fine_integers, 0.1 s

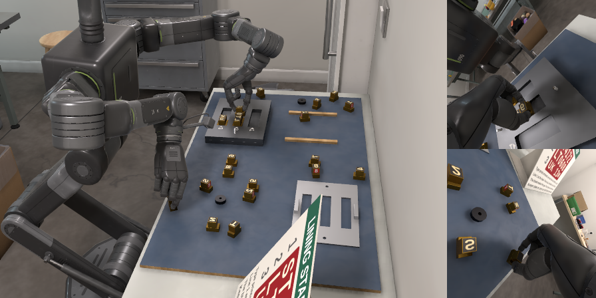R 313 -325 917, -23 -12 -97, 46 -89 0, 12, tips 15 27 125, 15 66 126, 6 44 74, -10 40 66, -22 39 60. L 411 109 938, 9 -16 -98, 100 -1 9, 7, tips 16 -31 124, 16 -61 125, 7 -45 63, -10 -43 56, -22 -42 51. Base. Camera 639 -1216 1670, -18 82 -55, 98 18 -5
31330,-32543,91680,29637,7272,-3886,1243,1538,2721,12467,1535,6575,12612,604,4353,7386,-976,3989,6601,-2160,3887,5977,41076,10941,93796,21061,20782,-719,714,1584,-3069,12429,1580,-6065,12527,667,-4500,6271,-988,-4282,5588,-2170,-4166,5069,0,0,0

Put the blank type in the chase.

31292,-32569,91609,29648,7256,-3885,496,1538,3220,12467,1635,5775,12612,569,4374,7381,-982,4007,6548,-2142,3887,5980,41295,10709,93383,21428,21338,-1963,0,1678,-4297,12035,1743,-4951,12171,661,-4520,6319,-1020,-4222,5613,-2113,-4125,5098,-2,-1,3
